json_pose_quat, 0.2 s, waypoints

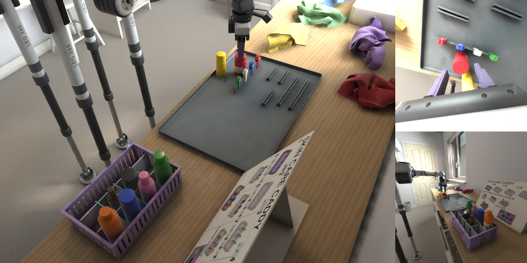R 592 208 889, 0 0 -100, 49 -87 0, 60. Base. Camera 1037 -719 1554, -40 56 -73, 84 54 -5
{"arm": {"position": [0.592, 0.208, 0.889], "rotation": [0.001, -0.967, -0.255, -0.001], "gripper": 0.060}, "base": [0.000, 0.000, 0.000]}

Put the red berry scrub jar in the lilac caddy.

{"arm": {"position": [0.594, 0.210, 0.872], "rotation": [-0.003, -0.967, -0.256, -0.001]}}
